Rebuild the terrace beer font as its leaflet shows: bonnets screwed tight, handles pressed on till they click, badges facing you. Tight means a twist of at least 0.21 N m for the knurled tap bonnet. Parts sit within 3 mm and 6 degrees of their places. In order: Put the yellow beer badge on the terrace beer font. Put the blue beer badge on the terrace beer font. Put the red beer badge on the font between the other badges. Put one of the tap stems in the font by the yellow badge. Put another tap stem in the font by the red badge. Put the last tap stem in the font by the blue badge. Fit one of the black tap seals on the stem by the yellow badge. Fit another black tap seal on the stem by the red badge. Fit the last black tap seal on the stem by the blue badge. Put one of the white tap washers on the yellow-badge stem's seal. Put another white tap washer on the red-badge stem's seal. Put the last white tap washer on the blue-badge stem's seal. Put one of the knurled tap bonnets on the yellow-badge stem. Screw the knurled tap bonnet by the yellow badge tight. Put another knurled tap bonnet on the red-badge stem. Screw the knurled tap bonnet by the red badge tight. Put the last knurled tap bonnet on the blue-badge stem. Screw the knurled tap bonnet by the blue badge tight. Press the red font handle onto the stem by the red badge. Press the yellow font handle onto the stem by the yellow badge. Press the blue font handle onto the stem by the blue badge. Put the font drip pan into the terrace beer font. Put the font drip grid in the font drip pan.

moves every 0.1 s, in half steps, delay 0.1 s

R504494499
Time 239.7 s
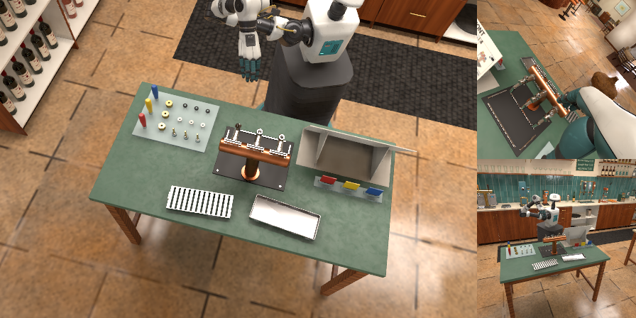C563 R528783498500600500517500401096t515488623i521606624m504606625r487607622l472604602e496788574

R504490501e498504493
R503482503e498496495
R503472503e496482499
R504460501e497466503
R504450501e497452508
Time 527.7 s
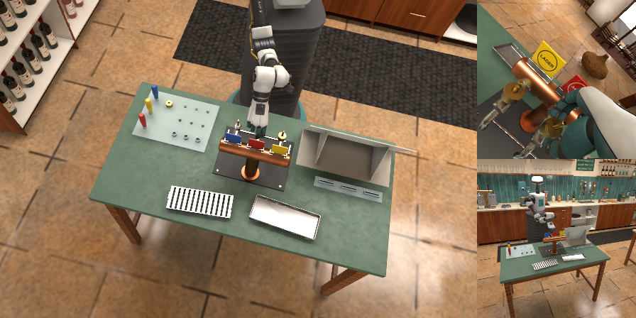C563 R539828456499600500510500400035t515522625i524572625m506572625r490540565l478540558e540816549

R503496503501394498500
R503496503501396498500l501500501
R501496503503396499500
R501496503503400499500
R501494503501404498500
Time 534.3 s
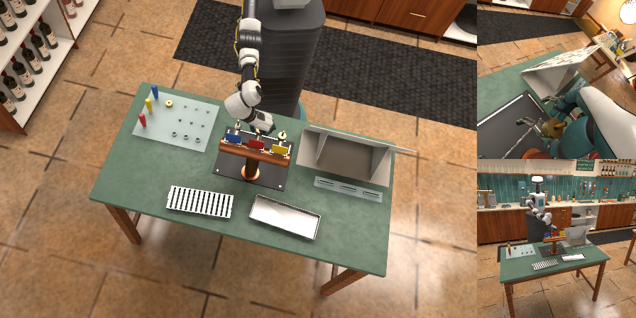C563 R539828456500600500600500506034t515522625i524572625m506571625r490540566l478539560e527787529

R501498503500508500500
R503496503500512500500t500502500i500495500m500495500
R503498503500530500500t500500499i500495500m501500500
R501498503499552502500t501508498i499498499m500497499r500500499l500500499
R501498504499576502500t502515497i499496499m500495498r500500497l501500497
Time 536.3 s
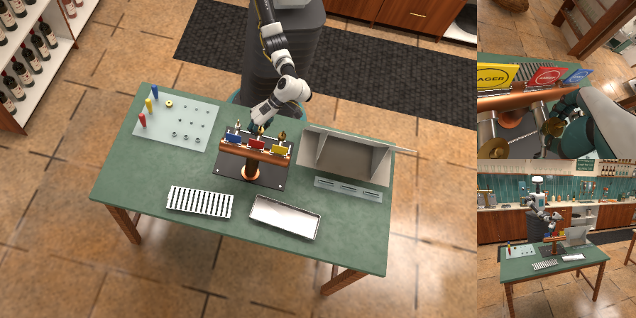C563 R540828456500600500406500467024t515528624i524566625m506567625r490541557l478541551e557800541

R499496504500538500500
R499496504500514500500
hold
hold
R501496503500500500500
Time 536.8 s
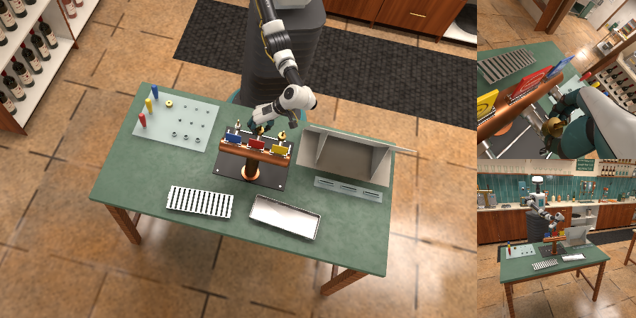C563 R540828456499600500400499490024t515527624i524566625m506566625r490543556l478542551e557795538

hold
hold
hold
R501496504500496500500t501514496i499493498m500494497
R499496504501488498500t500506499i499497499m500497499
R499496504501468498500t500499500i500501500m500501500
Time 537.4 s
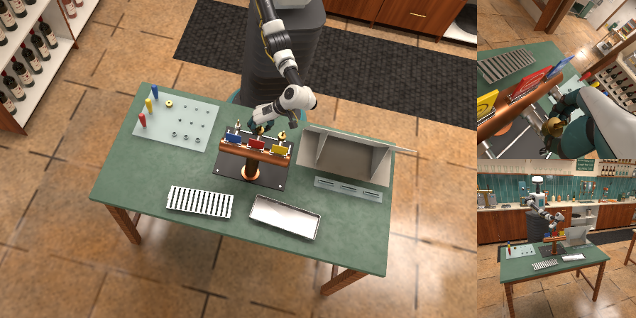C563 R540828456499600500401499489024t516527624i524566625m506566625r490543556l478542551e557796538

R499496504500446500500t500497500i500503500m500503500
R501496503500422500500t499497500i500504500m500505500
R501498503500404500500
R501498503498396499500i500502500m500502500
R501498503498396499500i500501500m500501500r500498503l501498502
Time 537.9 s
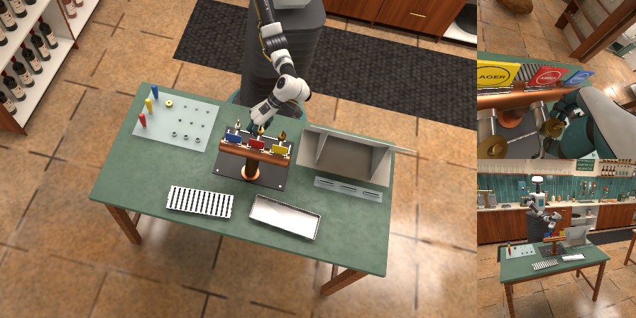C563 R539828456500600501426500432032t515523624i524570625m505571625r490543556l478542551e554811548

R502496501500398500500r500498506l501497503
R502496501500396500500t500499500m501500500r500499504l501498506
R503496503500398500500m501500500r500500503l500499503
R503496503500396500500r500500502l500500502
R503496503501396498500l500500502
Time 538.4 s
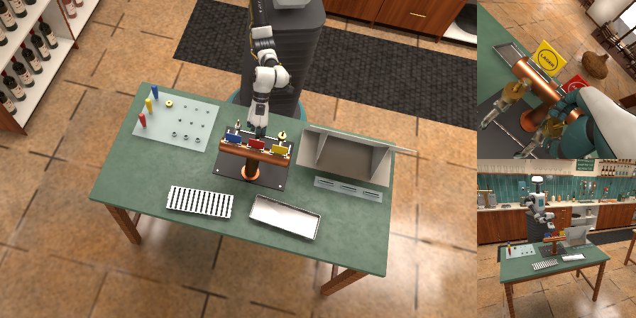C563 R539828456499600500510500400034t515522624i524571625m506571625r490541561l479539556e540816549

R501496503501396498500r500500502
R501496503501396498500r500500502
R501496503501398498500r500500502l500500502
R501494503501400498500r500500502
R503494503501404498500
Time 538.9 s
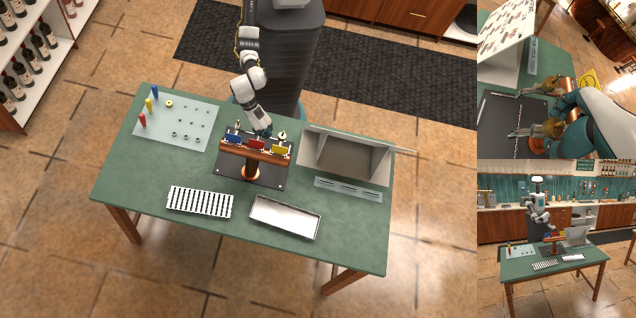C563 R539828456499600499586501449034t515522624i524571625m506571625r490541564l478539559e525804538

R503494503503418499500r500499501
R503496503503432499500r500499501
R502496505501456498500
R501494504498480499500
hold
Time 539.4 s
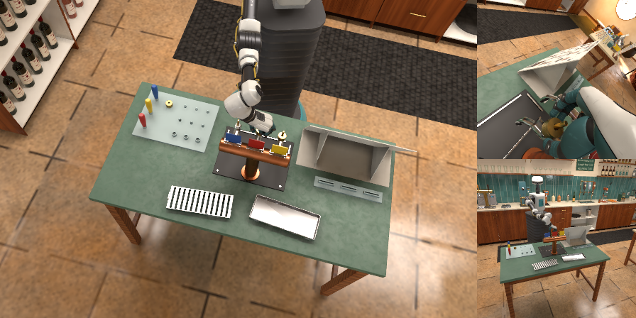C563 R540828456500600500600500506034t515522624i524571625m506571625r490540566l478539559e527787529

hold
R502496505502504501500t500503500i500498500m500498500
R503498503502508501500t500505500i500495500m500495500
R503498503500508500500
R501496503498512499500t500505500i500495500m500495500
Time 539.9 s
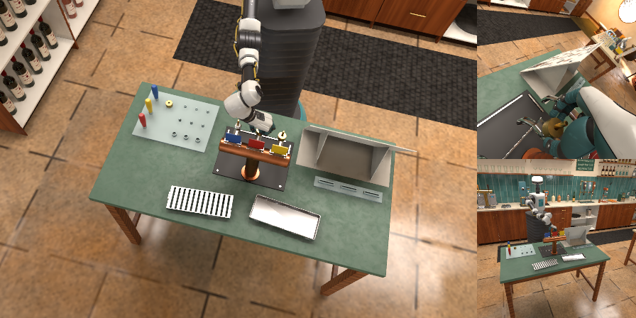C563 R539828456500600501600500504028t515525624i524568625m506568625r490540566l478539559e526788529

R501496503500530500500t500501500i499500500m500499500
R501496503500554500500t500507498i499497499m500497499r500500499
R501498503499576502500t501513496i498494498m499494497r500500497l501500497
R502498505499592502500t502518495i499491498m499492497
R503496503500600500500r500500497
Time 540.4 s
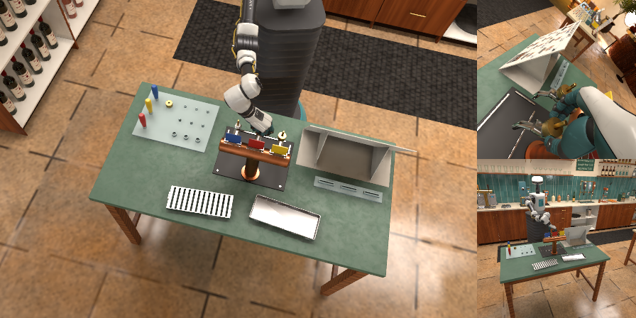C563 R539828456499600500592501460025t514527624i524567625m506567625r490540564l479539558e526805539

R503496503498604499500i499490498m500492497r500500497l501501497
R503496503500602500500t503516496
R503496503500602500500r500500497
R502498501499602502500r500500497l500500498
R501498503499602502500
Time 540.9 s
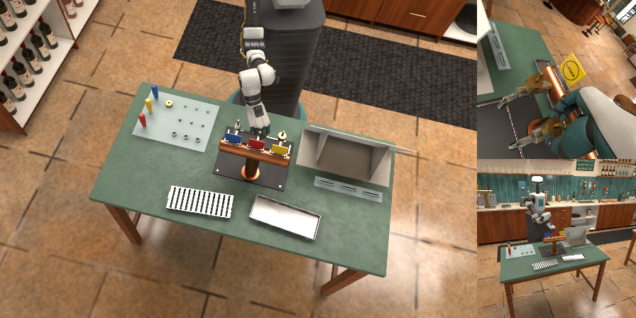C563 R539828456501600500523500403025t515527624i524567626m506567625r490540560l479540554e540816550

R501498503501602503500
R501498503501602503500r500501498l500501498
R501498503501602503500
R502496501501602503500
R502496501502600501500r499501499l500501499
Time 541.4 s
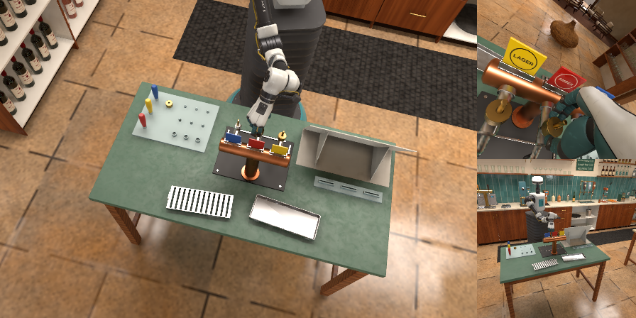C563 R540828456500600500436500423025t515527624i524567626m506566625r490541557l479541551e555810548

R501496503500600500500
R501496503499588502500
R501496503499568502500i498491497m500493498r500502499
R499496504500538500500
hold
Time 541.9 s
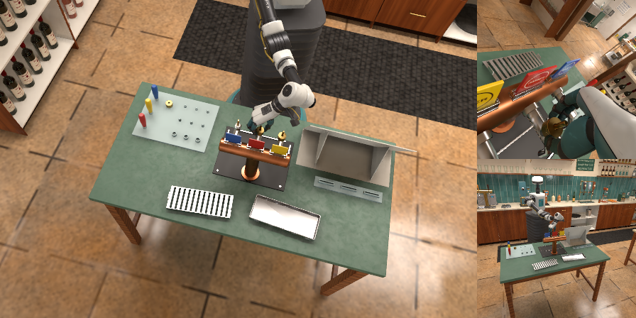C563 R540828456500600500401500488024t515527624i524566625m506566625r490542556l478542551e556795538

hold
hold
R501496503500496500500t501509498i499496499m500497499
R501496503500488500500t499500500i500499500m499500500
R501496503500468500500t500498500i500502500m500502500
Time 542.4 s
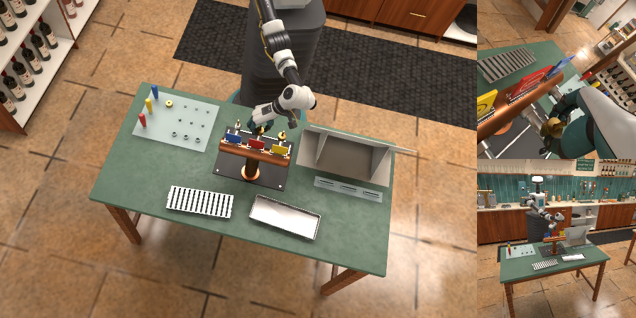C563 R540828456500600501401500489025t516526625i524567625m506566625r490543556l478542551e556796538

R501496503498446499500t500496500i500504500m500504500
R503498503498424499500i500504500m501504500
R503498503500408500500
R501498503499398502500i500501500m500502500r500498502l500499502
R501496503499396502500r500499504l500499503
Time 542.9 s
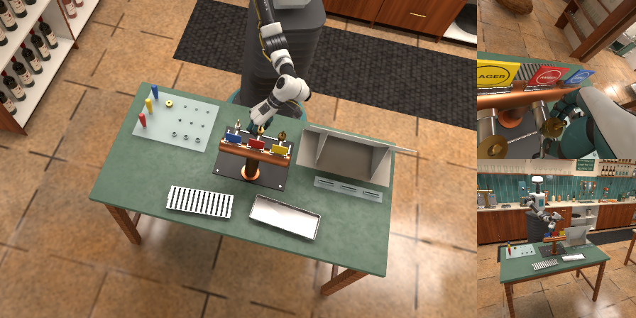C563 R540828456500600501425501433034t515522625i524571625m507570625r490543556l478542551e554810548

R501496503500396500500r500497505l501498506
R502496501500396500500r500499506l500500504
R502496501500396500500t499501500r500500504l500499502
R501496503500396500500r500501504l500500502
R501496503501396498500r500500502
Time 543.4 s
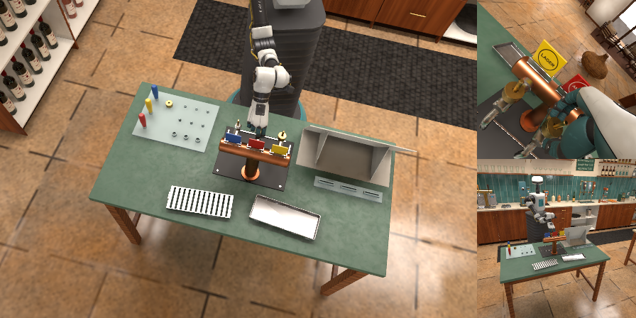C563 R539828456499600500510500400034t515522625i524571625m506571625r490541563l478540556e540816549

R503496503501394498500r500500502
R503496503501396498500l500500502
R501496503501398498500r500500501
R501496503503400499500
R501496503503406499500
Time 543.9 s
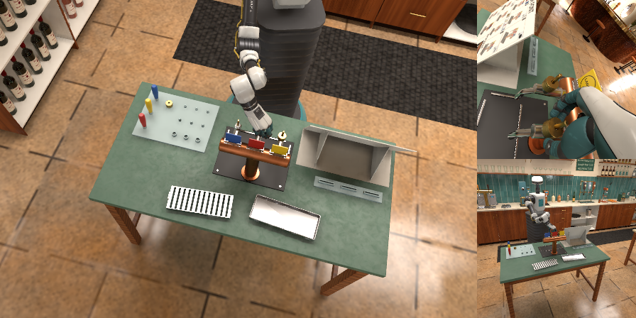C563 R539828456499600499586501449033t515523625i524571625m506571625r490541566l478540559e526804538

R501494504501416498500l501499501
R501494504501432498500
R502494505500456500500
hold
hold
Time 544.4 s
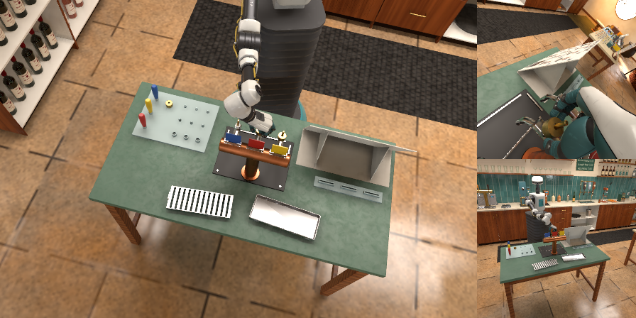C563 R540828456500600500600500506033t515523625i524571625m506571625r490541566l479539560e527787529

hold
R501498503500504500500t500506500i500495500m500495500
R501498503500506500500
R501496503500508500500i500495500m500495500
R501496503500512500500t500502500i500499500m500499500
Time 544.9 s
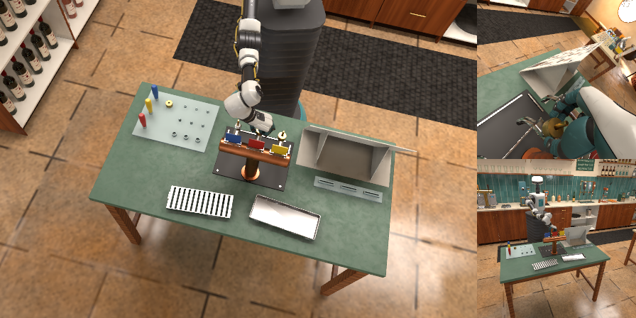C563 R539828456500600500600500504028t515525625i524568626m506568626r490541566l479539560e526788529

R501496503500530500500t501508498i499497499m500497499r500500499l500501499
R501496503500552500500t502515496i499494498m500494497r500500497l500500497
R502498505500576500500t502519494i499491497m499491496l501500497
R503498503500592500500t502517495r500500497l501500497
R503496503500600500500t502517495i499491498m499490497r500500497l501501497
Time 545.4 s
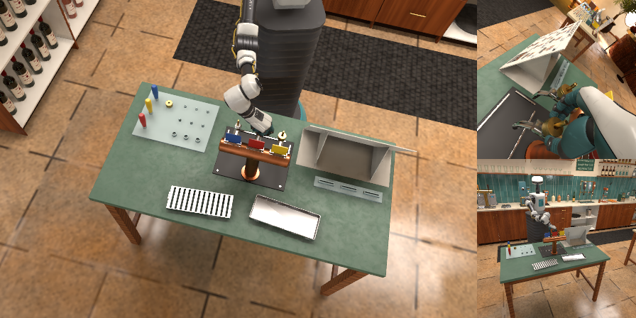C563 R539828456500600500592500460025t514528624i524567625m506568625r490541563l479539557e525805539

R503496503499602502500
R504496501499602502500t503517495r500500497l500500498
R504496501500602500500r500500497l500500498
R501496503500602500500
R501496503499602502500m500492497r500501497l500501498
